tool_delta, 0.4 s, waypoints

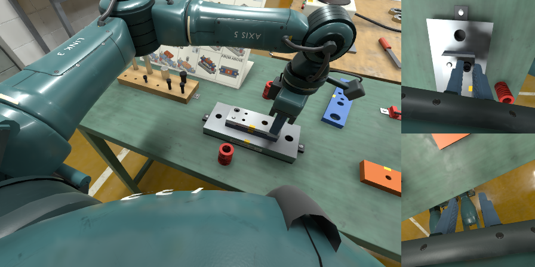R 357 258 72, 0 100 0, 79 0 -61, 36. L 181 329 279, 0 100 1, -56 1 -83, 17. Base. Head 24 52. Camera 404, 0 79 61, 100 0 0

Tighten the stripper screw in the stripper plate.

R500500500500500500500 L500500500500500497484
